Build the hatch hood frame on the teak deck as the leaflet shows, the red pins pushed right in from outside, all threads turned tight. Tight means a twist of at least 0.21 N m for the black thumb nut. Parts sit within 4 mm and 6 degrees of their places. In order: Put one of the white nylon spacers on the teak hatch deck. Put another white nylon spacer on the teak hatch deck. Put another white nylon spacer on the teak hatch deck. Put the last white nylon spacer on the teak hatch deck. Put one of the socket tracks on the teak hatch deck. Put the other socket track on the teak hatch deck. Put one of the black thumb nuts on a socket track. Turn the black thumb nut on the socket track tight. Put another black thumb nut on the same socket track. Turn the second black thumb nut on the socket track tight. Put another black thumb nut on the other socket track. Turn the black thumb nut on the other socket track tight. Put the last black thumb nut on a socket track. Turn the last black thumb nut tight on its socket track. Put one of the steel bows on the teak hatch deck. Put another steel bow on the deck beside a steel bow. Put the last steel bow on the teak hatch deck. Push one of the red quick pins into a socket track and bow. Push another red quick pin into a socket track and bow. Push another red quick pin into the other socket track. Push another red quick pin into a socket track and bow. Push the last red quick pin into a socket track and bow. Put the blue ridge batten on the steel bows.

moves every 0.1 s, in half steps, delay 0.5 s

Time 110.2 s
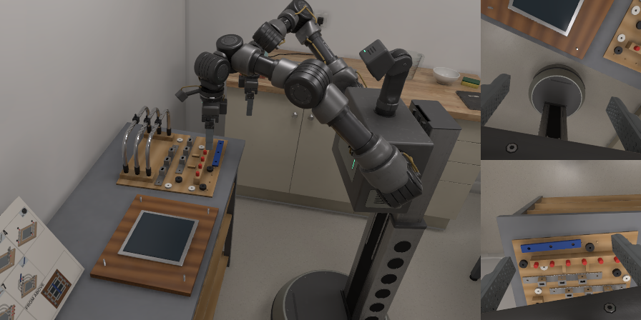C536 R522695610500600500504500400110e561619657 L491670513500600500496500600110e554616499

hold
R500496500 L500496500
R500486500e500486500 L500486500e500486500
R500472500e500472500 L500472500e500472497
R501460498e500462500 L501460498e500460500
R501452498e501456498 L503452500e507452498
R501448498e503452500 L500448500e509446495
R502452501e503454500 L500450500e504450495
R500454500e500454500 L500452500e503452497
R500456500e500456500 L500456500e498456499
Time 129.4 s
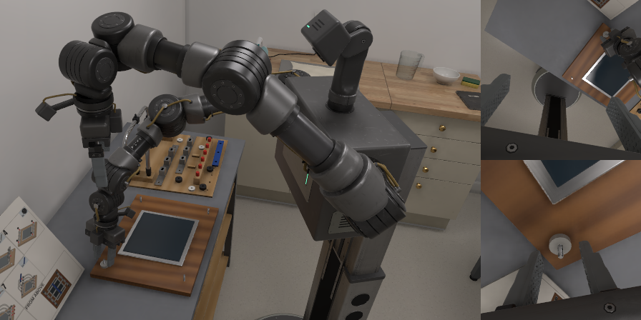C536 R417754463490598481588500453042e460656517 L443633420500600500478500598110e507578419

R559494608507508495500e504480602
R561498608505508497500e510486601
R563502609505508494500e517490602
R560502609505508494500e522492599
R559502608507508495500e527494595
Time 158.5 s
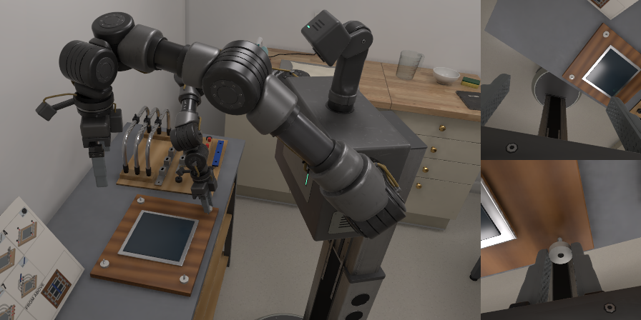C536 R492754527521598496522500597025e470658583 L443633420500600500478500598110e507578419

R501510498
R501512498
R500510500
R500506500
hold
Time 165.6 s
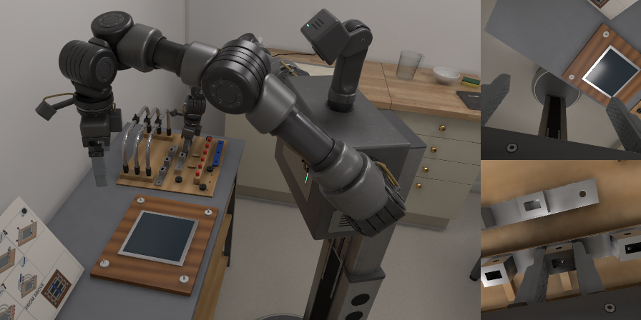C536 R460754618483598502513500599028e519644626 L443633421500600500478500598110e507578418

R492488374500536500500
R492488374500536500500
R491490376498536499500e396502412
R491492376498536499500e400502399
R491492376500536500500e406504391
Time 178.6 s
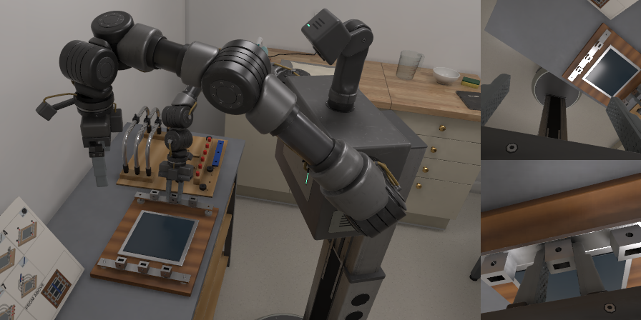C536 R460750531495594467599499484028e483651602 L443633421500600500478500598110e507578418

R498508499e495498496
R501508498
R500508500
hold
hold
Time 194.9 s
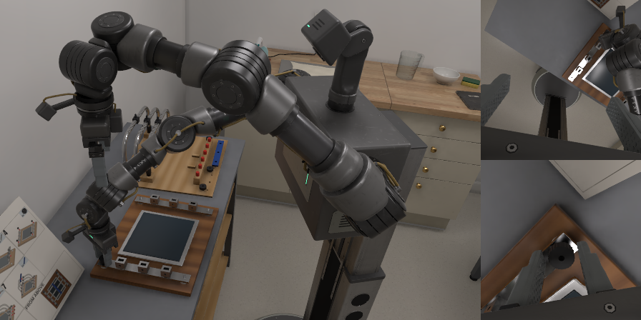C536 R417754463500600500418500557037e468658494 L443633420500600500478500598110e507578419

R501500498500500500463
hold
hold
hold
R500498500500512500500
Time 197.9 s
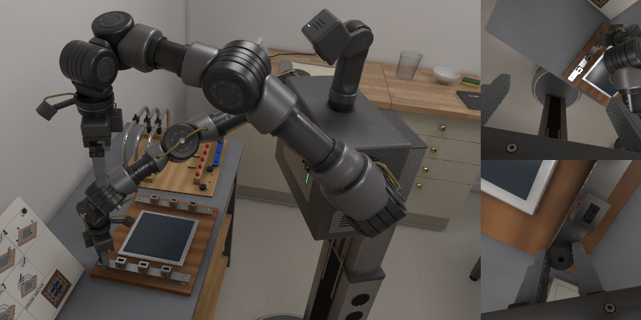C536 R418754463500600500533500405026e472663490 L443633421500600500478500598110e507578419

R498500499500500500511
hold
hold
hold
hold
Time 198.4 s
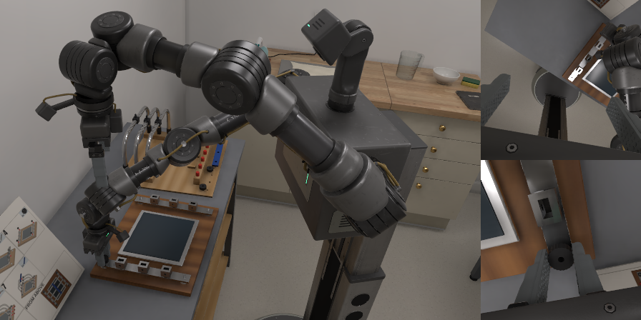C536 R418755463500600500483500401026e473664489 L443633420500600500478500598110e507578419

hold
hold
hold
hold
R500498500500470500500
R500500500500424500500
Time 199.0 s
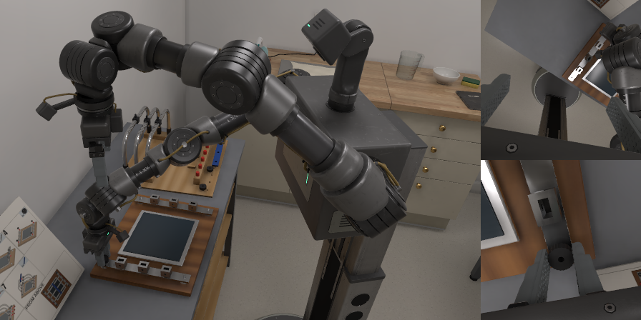C536 R418755463500600500483500401028e473665489 L443633420500600500478500598110e507578419

R499500502500392500500
R502500501500384500500
R502500501500384500500e487482513
R500500500498384499500e496498502
R500500500500384500500e501504498
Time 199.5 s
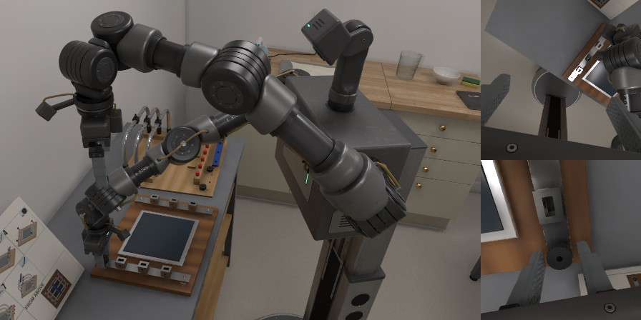C536 R417754463500600500509500400037e472662491 L443633420500600500478500598110e507578419

R500498500500384500500e501500498
R501500498500384500500e501502498
R500500500500384500500e500500500
R500500500500386500500e500500500
R499500502500382500500e500500500
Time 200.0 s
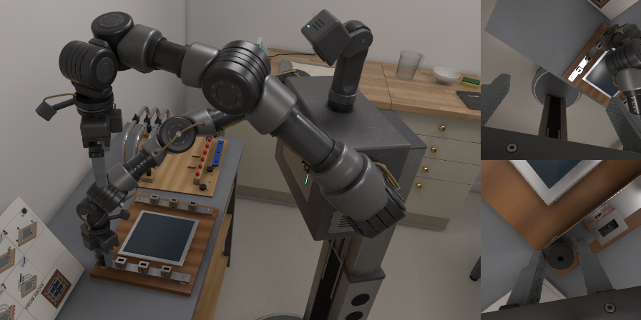C536 R417755463500600500587500451037e469658494 L443633420500600500478500598110e507578419

R500500500500384500500e502500501
R501498498500384500500e501500498
R500500500500384500500e500498500
R500500500500382500500e500498500
R500500500500384500500e500498500
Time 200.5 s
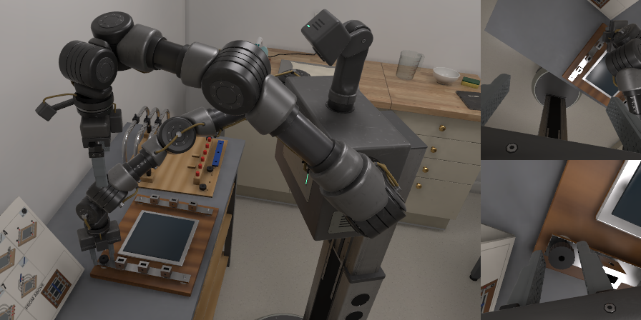C536 R417755463500600500578500563037e469658493 L443633420500600500478500598110e507578419

R501500498499384502500e499502502
R502500501499384502500e497504500
R500500503500384500500e499500502
R500500500500384500500e501502498
R500498500500384500500e498498499
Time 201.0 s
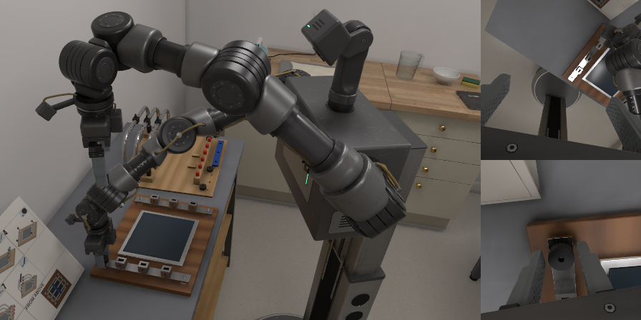C536 R417755463500600500492500600037e469658493 L443633420500600500478500598110e507578419

R500500500500412500500
R500500500500460500500e500500500
hold
R500498500500500500500
R502500501500500500463
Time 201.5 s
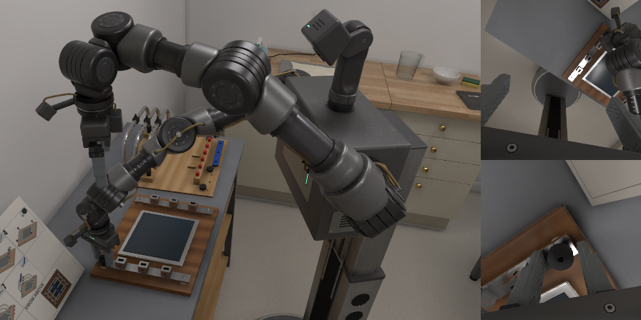C536 R417755463500600500405500530037e469658494 L443633420500600500478500598110e507578419

hold
R500500500
hold
hold
R500498500500530500500
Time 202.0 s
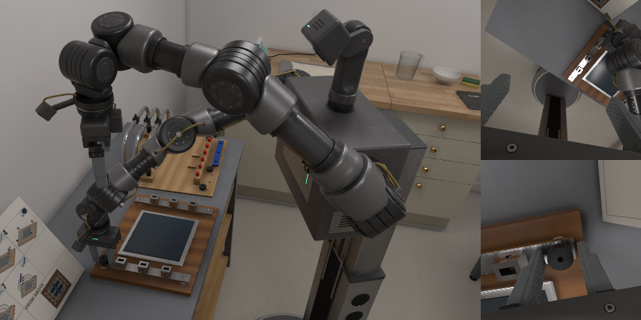C536 R417755463500600500401500512037e469658494 L443633420500600500478500598110e507578419

R500498500500576500500
R500498500500606500500
R500498500500616500500e517524483
R500500500500616500500e506508492
R500500500500616500500e501500498
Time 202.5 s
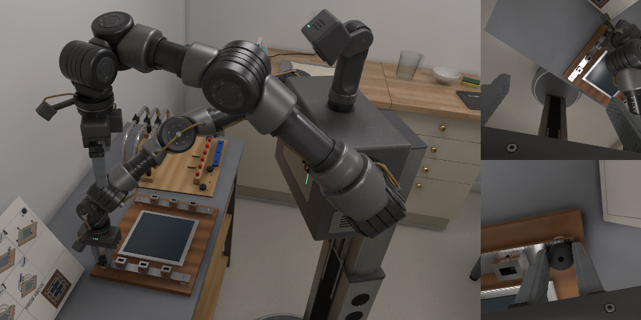C536 R417755463500600500402500520027e469659493 L443633420500600500478500598110e507578419

R500500500500614500500e500500500
R500500500500614500500e499500502
R500500500500616500500e499498502
R500500500500618500500e499498502
R501500498500616500500e500500500
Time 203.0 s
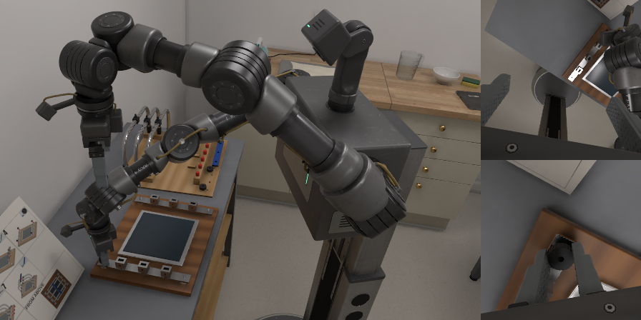C536 R417755463500600500457500590027e472663491 L443633420500600500478500598110e507578419

R501500498500616500500e500500500
R501500498500614500500e503502497
R501500498500616500500e504504495
R501500498500616500500e501502498
R501500498500614500500e500500500
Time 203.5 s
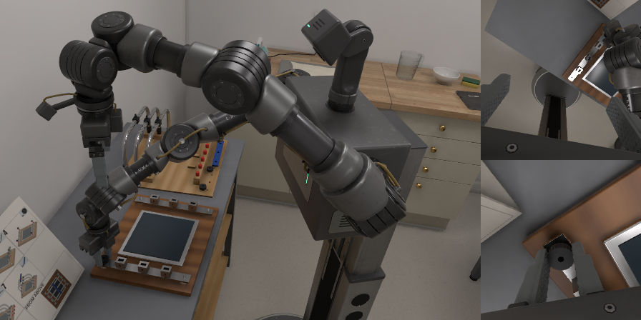C536 R417755463500600500567500574027e471663491 L443633420500600500478500598110e507578419

R500500500500616500500e499498502
R500500500500616500500e499498502
R500500500500616500500e497498500
R500500500500616500500e499500502
R498500499500616500500e501502498
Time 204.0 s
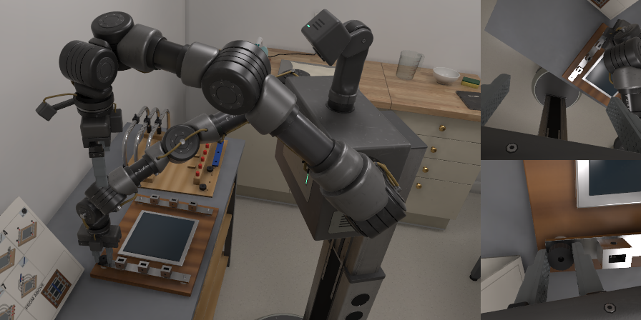C536 R417755463500600500597500478027e472663491 L443633420500600500478500598110e507578419

R498500499500614500500
R498500499499586502500e508510494
R500500500499540502500
R500500500500510500500
hold
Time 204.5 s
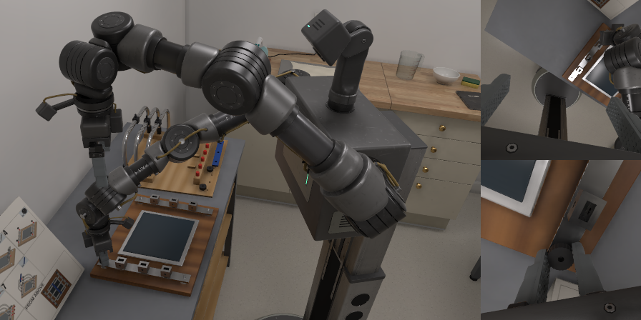C536 R417755463500600500527500404027e472663491 L443633420500600500478500598110e507578419

hold
R500500500500498500511
hold
hold
hold
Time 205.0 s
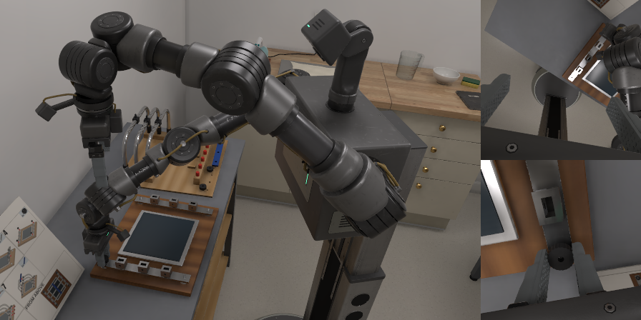C536 R417755463500600500488500401027e473664490 L443633420500600500478500598110e507578419

hold
R500500500500470500500
R500500500500424500500
R498498499500394500500
R500498500500384500500
R502500501500382500500e491486511
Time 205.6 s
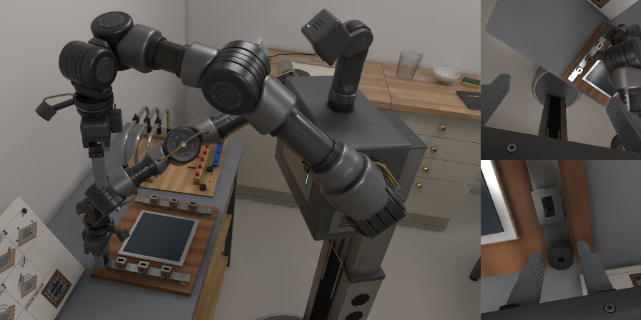C536 R417755463500600500489500401038e473664490 L443633420500600500478500598110e507578419

R500500500500384500500e499498502
R500500500500384500500e500502500
R500498500500382500500e499498502
R502500501500382500500e498502499
R500500500500382500500e501502498
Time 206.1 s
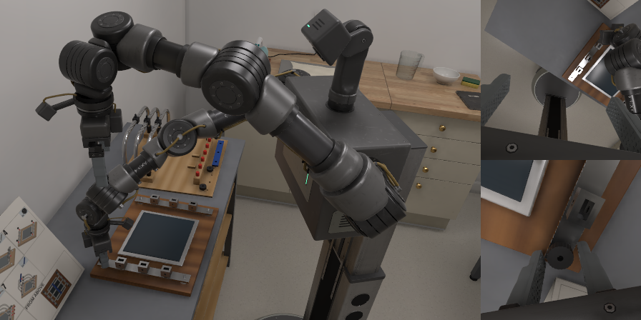C536 R417755463500600500555500416038e469659493 L443633420500600500478500598110e507578419

R500502500500384500500e500500500
R500500500500384500500e500500500
R500498500500382500500e500500500
R502500501500380500500e499500502
R503500500500380500500e500502500
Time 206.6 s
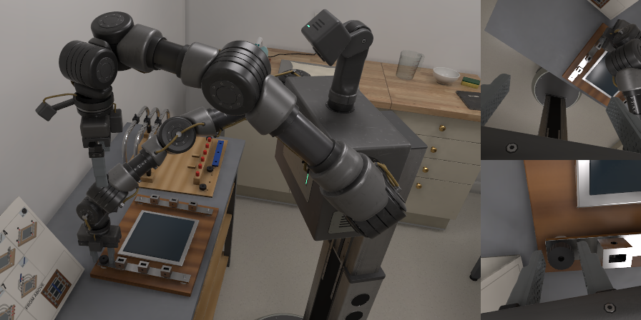C536 R417755463500600500600500510038e469658494 L443633420500600500478500598110e507578419

R500500500500384500500e500500500
R500500500500382500500e501502498
R500500500500382500500e500498500
R501500498500382500500e500498500
R500498500500384500500e500500500
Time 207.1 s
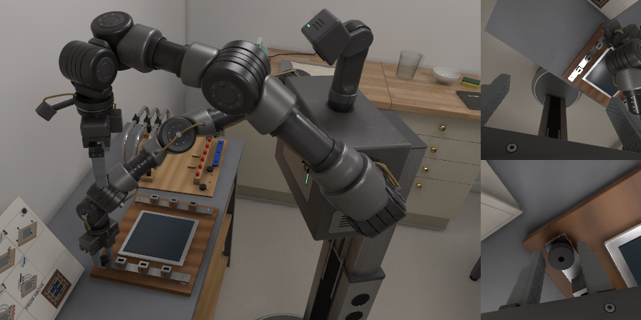C536 R417755463500600500537500593038e469659494 L443633420500600500478500598110e507578419

R500500500500382500500e500500500
R500500500500382500500e499498502
R500500500500412500500e500500500
R500500500500460500500
hold
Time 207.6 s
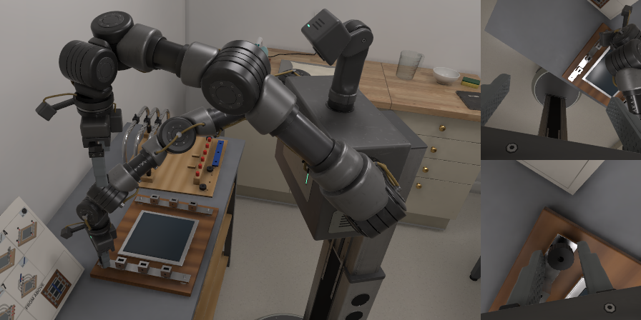C536 R417755463500600500427500568038e469659493 L443633420500600500478500598110e507578419

hold
R500498500500502500463
hold
R500500500500500500500
hold
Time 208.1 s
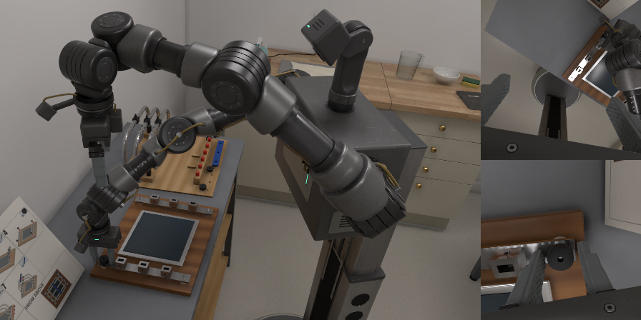C536 R417755463500600500400500503038e469658494 L443633420500600500478500598110e507578419

hold
R500500500500528500500
R500500500500574500500
R502500501500604500500
R502500501500610500500e516524484
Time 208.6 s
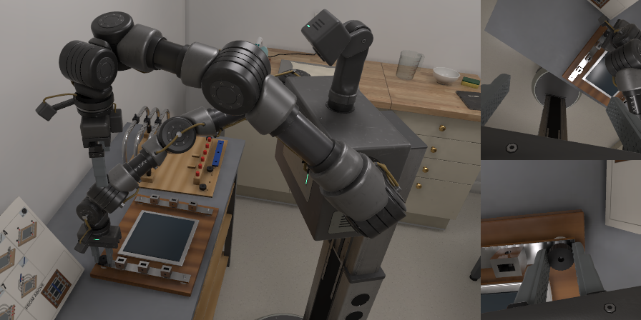C536 R417755463500600500400500503027e469658493 L443633420500600500478500598110e507578419

R502500501500612500500e507510495
R502500501500612500500e502502501
R502500501500612500500e501502498
R502500501500612500500e500500500
R502500501500612500500e499500502
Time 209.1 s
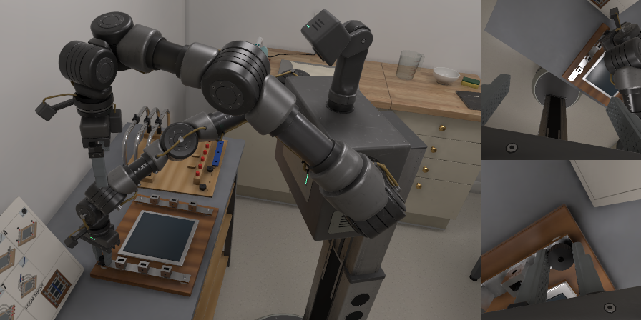C536 R417755463500600500423500564027e472663491 L443633420500600500478500598110e507578419

R502500501500612500500e498500499
R503500500500612500500e500500500
R501500498500612500500e500498500
R501500498500614500500e501500498
R501500498500612500500e499498502
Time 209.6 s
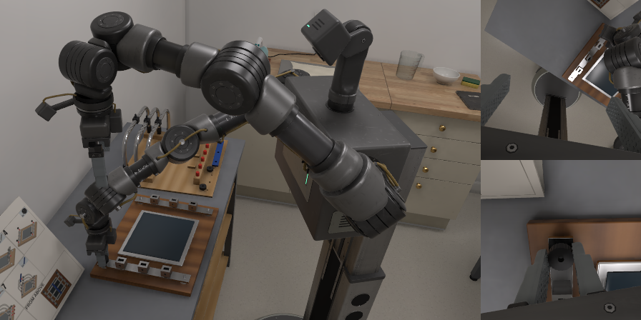C536 R417755463500600500517500599027e472663491 L443633420500600500478500598110e507578419

R500500500500612500500e499498502
R500500500500612500500e501502498
R500500500500612500500e503504497
R500500500500612500500e500500503
R500500500500596500500e499498502
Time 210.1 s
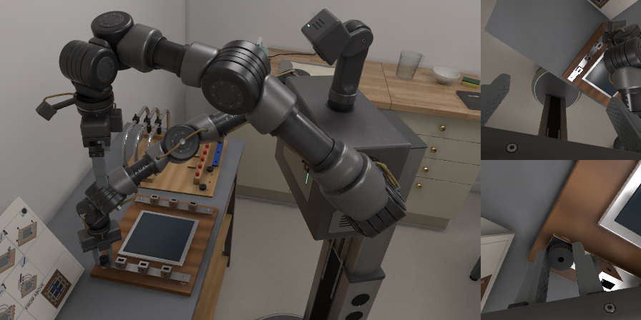C536 R417755463500600500589500545027e472663491 L443633421500600500478500598110e507578419

R500500500500570500500e499498502
R500500500500550500500
R500500500500538500500e499498502
R500500500500532500500
R500500500500528500500
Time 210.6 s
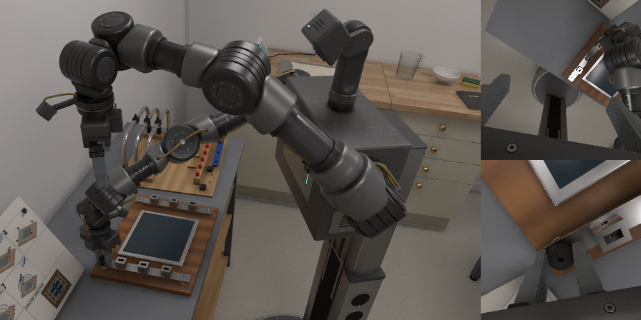C536 R417755463500600500585500447027e472663491 L443633420500600500478500598110e507578419

R500500500500520500500
R500500500500510500500
hold
hold
R500500500500502500511
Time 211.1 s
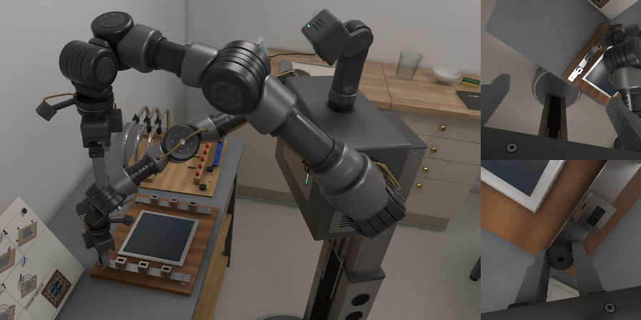C536 R417755463500600500556500417027e472664490 L443633420500600500478500598110e507578419

hold
hold
hold
R502496501
R503478500
R509462502e470454530
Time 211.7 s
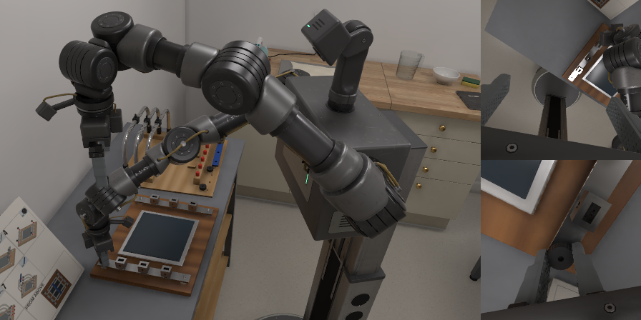C536 R417755463500600500552500415026e472664490 L443633420500600500478500598110e507578419

R525450505e448434566
R536442504e445430582
R534446502e464442566
R529462503e480462543
R517480501e492480522
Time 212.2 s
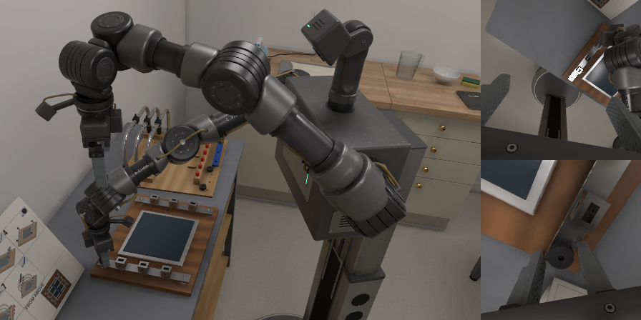C536 R417753463500600500552500414037e472663490 L443633420500600500478500598110e507578419

hold
hold
R500500500500498500500
hold
hold
